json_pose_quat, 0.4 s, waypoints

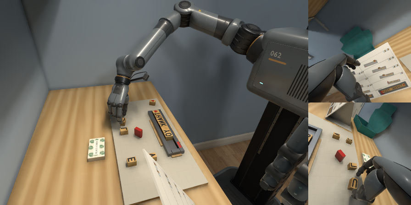R 587 -349 51, 0 0 -100, 74 67 0, 22, tips 17 20 124, 26 73 125, 6 44 74, -13 40 66. L 558 211 340, 0 0 -100, -100 0 0, 96, tips 17 13 122, 29 -106 123, 6 -107 125, -18 -107 121. Base. Camera 794 233 509, -45 -72 -53, -86 51 4
{"right": {"position": [0.587, -0.349, 0.051], "rotation": [0.003, 0.405, 0.914, -0.001], "gripper": 0.022, "thumb": [0.017, 0.020, 0.124], "index": [0.026, 0.073, 0.125], "middle": [0.006, 0.044, 0.074], "ring": [-0.013, 0.040, 0.066]}, "left": {"position": [0.558, 0.211, 0.340], "rotation": [0.000, 0.707, -0.707, 0.000], "gripper": 0.096, "thumb": [0.017, 0.013, 0.122], "index": [0.029, -0.106, 0.123], "middle": [0.006, -0.107, 0.125], "ring": [-0.018, -0.107, 0.121]}, "base": [0.000, 0.000, 0.000]}

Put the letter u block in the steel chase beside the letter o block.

{"right": {"position": [0.587, -0.349, 0.037], "gripper": 0.012, "thumb": [0.017, 0.025, 0.124], "index": [0.025, 0.064, 0.125], "ring": [-0.013, 0.040, 0.067]}, "left": {"position": [0.559, 0.211, 0.340]}}
